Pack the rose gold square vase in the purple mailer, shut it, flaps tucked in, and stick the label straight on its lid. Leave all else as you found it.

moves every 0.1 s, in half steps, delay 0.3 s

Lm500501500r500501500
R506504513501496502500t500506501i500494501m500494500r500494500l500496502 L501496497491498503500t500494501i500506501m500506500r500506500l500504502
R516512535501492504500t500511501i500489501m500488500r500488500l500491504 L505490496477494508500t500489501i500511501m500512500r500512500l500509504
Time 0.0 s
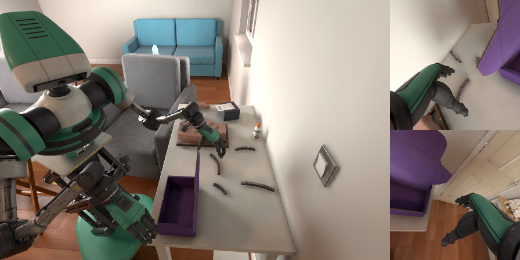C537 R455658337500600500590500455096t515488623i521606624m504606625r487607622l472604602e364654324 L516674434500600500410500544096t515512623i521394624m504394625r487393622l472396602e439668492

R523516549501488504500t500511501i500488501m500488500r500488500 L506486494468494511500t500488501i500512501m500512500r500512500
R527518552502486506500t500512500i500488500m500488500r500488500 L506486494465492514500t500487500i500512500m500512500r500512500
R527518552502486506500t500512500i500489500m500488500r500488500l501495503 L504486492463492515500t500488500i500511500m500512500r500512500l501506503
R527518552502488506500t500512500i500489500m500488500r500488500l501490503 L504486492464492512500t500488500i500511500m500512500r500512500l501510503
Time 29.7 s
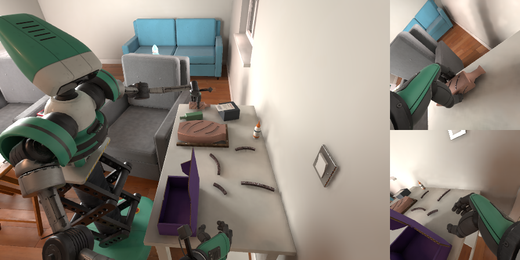C537 R511663337491557581599500512036t515522624i521572626m504573625r488573622l472575609e413651317 L503698581500600500492500400036t516478624i521427625m504427625r487428621l472429609e419644534

L495404485500504500500
L493412467500508500500e484472522
L488440436498516501500e470480523
L485466408498524501500t500468489r501504500e461490522
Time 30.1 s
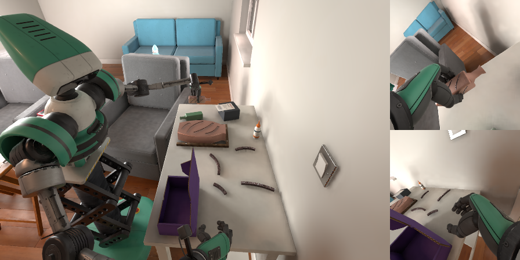C537 R511663337491557581599500512036t515522624i521572626m504573625r488573622l472575609e413651317 L504686581501600500492500400036t516478624i521427625m504427625r487428621l472429609e418640536

L482488392501528502500e462498518
L482496388501528502500e468500511
L482500388498528501500e475500509
L483498390498528501500e480502505
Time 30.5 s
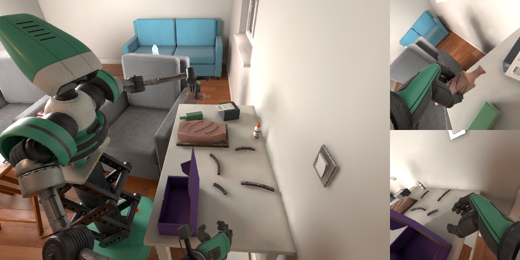C537 R511663337490557581599500512036t515522624i521572626m504573625r488573622l472575609e413651317 L501672566501600500478501402036t516478624i521427625m504427625r488428622l472429609e411636541

L480502388498528501500t499468489i499519495m500508497r500505499l501501500e489508500
L482498388498528501500e495510498
L482500386498530501500e502514493
L482500388498530501500e509518489
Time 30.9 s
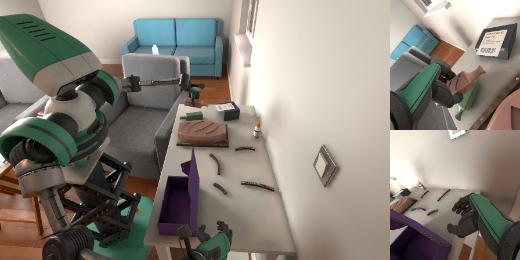C537 R511663337490557581599500512036t515522624i521572626m504573625r488573622l472575609e413651317 L498672545500600501461501408036t516478624i521427625m504427625r488428622l472429609e406636543

L482498388498528501500e516522484
L482500388498528501500e523528479
L484498387500528500500e528530476
L483498390500528500500
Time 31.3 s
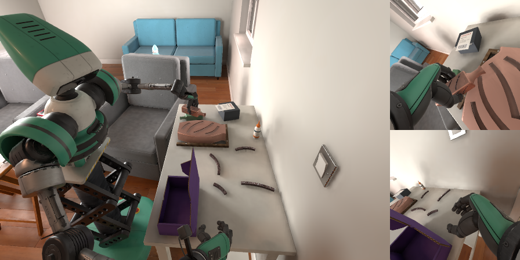C537 R511663337491557581599500512036t515522624i521572626m504573625r488573622l472575609e413651317 L493672518500600501440501420036t515478624i521427625m504427625r488428622l473428609e406639541

L483498390498528501500
L480500388498528501500
L480498388500528500500
L479498391500528500500
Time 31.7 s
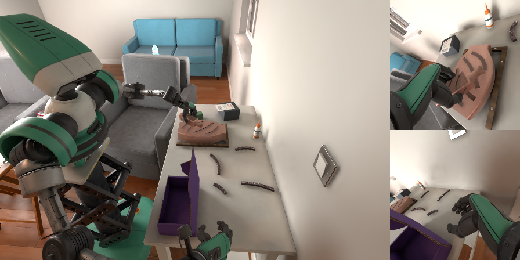C537 R511663337491557581599500512036t515522624i521572626m504573625r488573622l472575609e413651317 L490671494500600501425501434036t515478624i521427625m504427625r488428622l473428609e411645536

L477498391500530500500
L473498391498528501500e539522448
L469498392498528501500t498468489l500501500e540518446
L467498393500528500500e537518441
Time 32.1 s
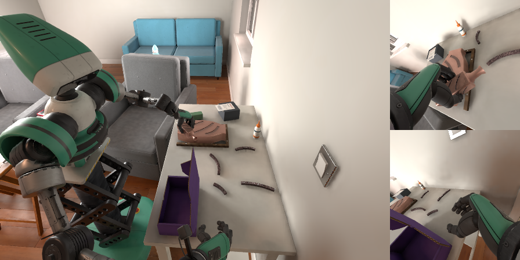C537 R511663337491557581599500512036t515522624i521572626m504573625r488573622l472575609e413651317 L486671474501600501414501448036t515478624i521427625m504427625r488428622l473428609e419653527

L461498395501528502500e533518438
L458498398500526500500e537506443
L456500399498524501500e549486451
L460498397498524501500e556472449
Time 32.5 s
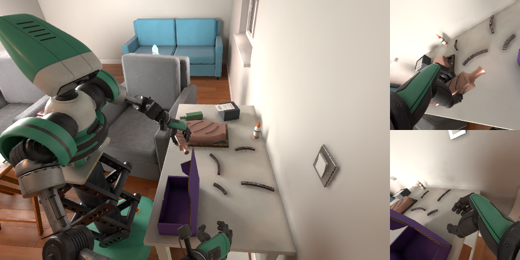C537 R511663337491557581599500512036t515522624i521572626m504573625r488573622l472575609e413651317 L480671450500600501406501467036t515478624i521427625m504427625r487428622l472428609e428657515

L466498395500522500500e554474435
L473500393500520500500e542488420
L481500390498518501500e530496409
L487500388498516501500e523492407
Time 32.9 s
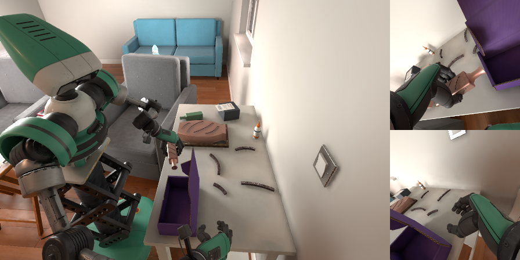C537 R511663337491557581599500512036t515522624i521572626m504573625r488573622l472575609e413651317 L470671425501600500401501487036t514478624i520427625m504427625r487428622l472428609e438655503

L493500388498514501500e529470412
L501502392500512500500e538444421
L529502405500508500500e538432434
L553502422498506501500e524446447
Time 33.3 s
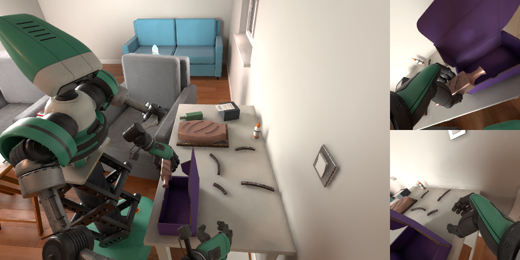C537 R511663337491557581599500512036t515522624i521572626m504573625r488573622l472575609e413651317 L467672401500600501400500500036t514478624i520427625m504427625r487428622l472428609e445653484

L544500455
L518498485
hold
hold
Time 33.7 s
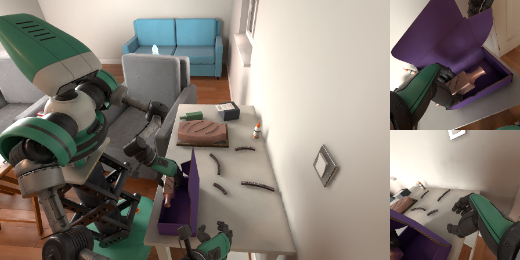C537 R511663337491557581599500512036t515522624i521572626m504573625r488573622l472575609e413651317 L472673384500600501400500506036t514478624i520427625m504427625r487428622l472428609e452641469

hold
hold
L522520497
L542544494
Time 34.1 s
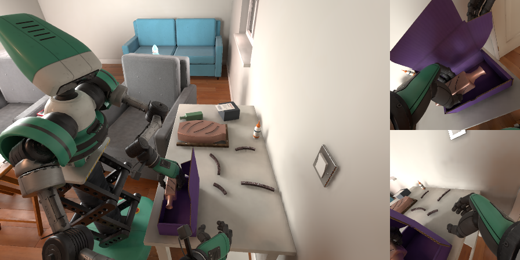C537 R511663337491557581599500512036t515522624i521572626m504573625r488573622l472575609e413651317 L474673382500600500400500506036t514478624i520427625m504427625r487427622l472428609e452640468

L540560494
L527564497
L515566499
L506562500499500498500e492516503
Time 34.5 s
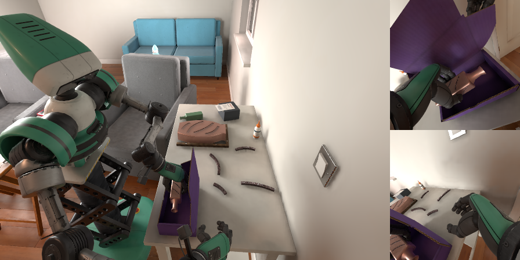C537 R511663337491557581599500512036t515522624i521572626m504573625r488573622l472575609e413651317 L479677381500600500400500506036t514478624i520427625m504427625r487427622l472428609e452641468

L503548501
L503532501
L500522500
L500518500
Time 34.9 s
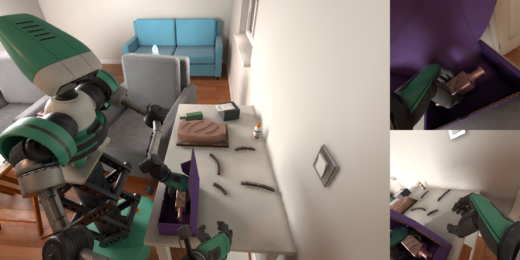C537 R511663337491557581599500512036t515522624i521572626m504573625r488573622l472575609e413651317 L483693381500600500400500506036t514478624i520427625m504427625r487427622l472428609e450646468

L500510500i500519495m501508498l499501500
hold
hold
hold
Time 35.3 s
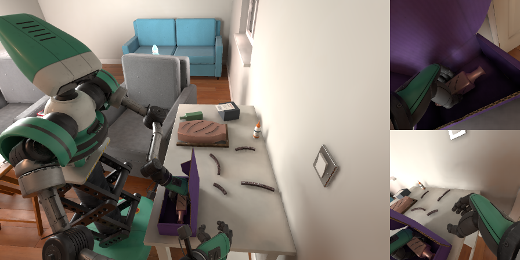C537 R511663337491557581599500512036t515522624i521572626m504573625r488573622l472575609e413651317 L483697381500600500400500506036t514478624i520427625m504427625r487427622l472428609e449647468

L498504501t499483496i500510498m500504499r500503499
L498502501t500499500i500500501m499500500r500500501l501500500
L498500501t500501500i500499500m500499500r500499500l500499500
L498498501t500501500i500499500m500498500r500498500l500498500
L500496500t500501500i500498500m501498500r500498499l499497500
L500490500t500502500i500498500m500497500r500497500l500497500
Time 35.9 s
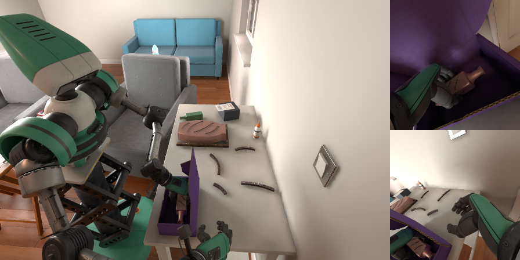C537 R511663337491557581599500512036t515522624i521572626m504573625r488573622l472575609e413651317 L483697381500600500400500506038t514479624i521426626m504426625r487427622l472427609e449647468

L498472501t500510500i500492500m500492500r500492500l501492500
L498456501501500502500t501497500i500504500m500503500r500504500l501503500
L498454501500500511500t501494500m500507500l501504500
L499462498498500520500t500493500i500511500m500512500r500506499l500504500
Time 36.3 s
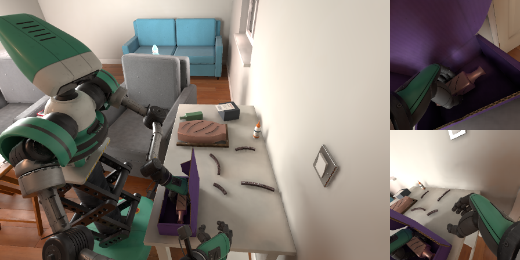C537 R511663337491557581599500512036t515522624i521572626m504573625r488573622l472575609e413651317 L483697381500600500400500506043t514481624i521424626m504423625r487424622l471424609e449647468

L499476498499500528500t500495500i500501500m500505500r500505500l500504500e507484491
L502484499501500534500t500499500i500502500m500499500r500504500
L502488499500500536500t501490498i500506498m500501499
L499490498500498536500t500498500i500504500m500502500
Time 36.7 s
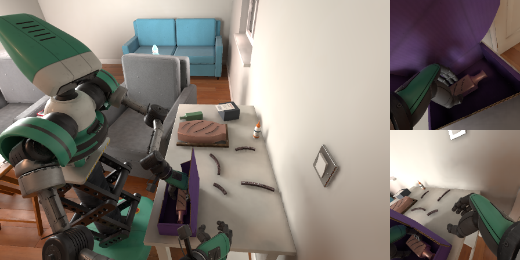C537 R511663337491557581599500512036t515522624i521572626m504573625r488573622l472575609e413651317 L482688381493600499400493506036t515479625i521428626m504428625r487427622l473426609e450645468

L497494499499498534500t500493499i500504499m500503500e505484483
R496500501 L498498501500500532500t501486496i500508498m500505499e511474488
R483500500499502492500 L498502501501500527500t500502500i500499500m500501500e511472490
R468498499500502481500 L500508500501500521500e507476491
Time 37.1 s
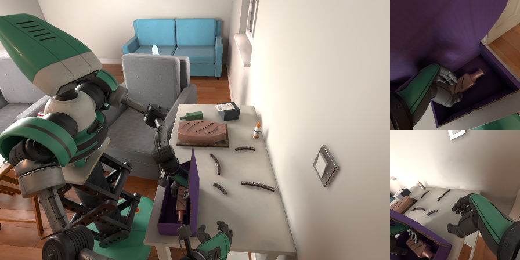C537 R511663337491557581599500512036t515522624i521572626m504573625r488573622l472575609e413651317 L482685380468595499405468506026t516472624i521433625m504430625r487431622l473429609e451642464

R460498499499500479500 L501512502502500512500m500498501e504484494
R458498502499500484500 L501514502m500498501e504492499
R461502505 L500512500e501498502
R464504506501500496500 Lm500499500
